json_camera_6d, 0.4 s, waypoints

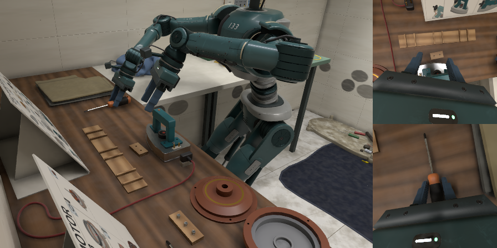R -306 -93 1272, -45 88 16, -56 -42 71, 34. L -115 -63 890, -52 81 29, -26 -47 84, 60. Base. Camera 558, 4 -88 -48
{"right": {"position": [-0.306, -0.093, 1.272], "rotation": [-0.697, -0.226, -0.681, -0.562, -0.416, 0.714], "gripper": 0.034}, "left": {"position": [-0.115, -0.063, 0.890], "rotation": [-0.814, -0.361, -0.456, -0.264, -0.469, 0.843], "gripper": 0.060}, "base": [0.000, 0.000, 0.000]}

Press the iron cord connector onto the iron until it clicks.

{"right": {"position": [-0.306, -0.096, 1.271], "rotation": [-0.697, -0.226, -0.681, -0.562, -0.416, 0.714], "gripper": 0.050}, "left": {"position": [-0.093, -0.059, 0.879], "rotation": [-0.842, -0.445, -0.304, -0.065, -0.477, 0.876], "gripper": 0.076}, "base": [0.000, 0.000, 0.000]}
